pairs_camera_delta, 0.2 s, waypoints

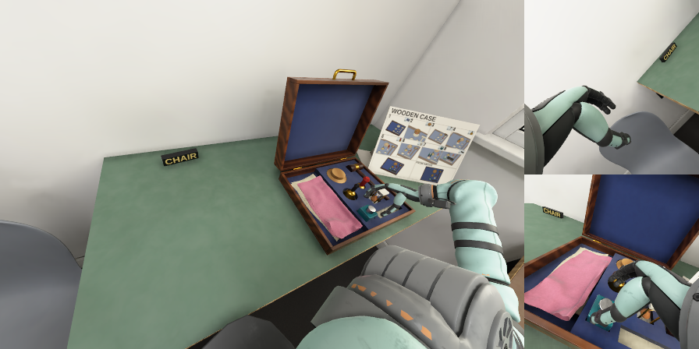R 372 97 573, -58 67 47, -34 -72 61, 60, tips 12 2 105, 18 75 106, 3 75 106. L -485 112 127, -24 48 84, 28 87 -41, 49, tips 12 -8 105, 18 -70 105, 3 -70 105. Base. Head -41 35. Camera 506, 16 -69 -71

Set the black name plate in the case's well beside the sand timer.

R: position x=-22 y=-19 z=-10 rotation rx=+0.6 ry=-0.6 rz=-0.7 grip=+1 thumb thumb_x=+0 thumb_y=+0 thumb_z=+0 index index_x=+0 index_y=+0 index_z=+0 middle middle_x=+0 middle_y=+0 middle_z=+0 | L: position x=+0 y=+0 z=+0 rotation rx=+0.0 ry=+0.1 rz=+0.0 grip=-1 thumb thumb_x=+0 thumb_y=+1 thumb_z=+0 index index_x=+0 index_y=+0 index_z=+0 middle middle_x=+0 middle_y=+0 middle_z=+0 | base forward=+0 left=+0 turn_left=+0.0
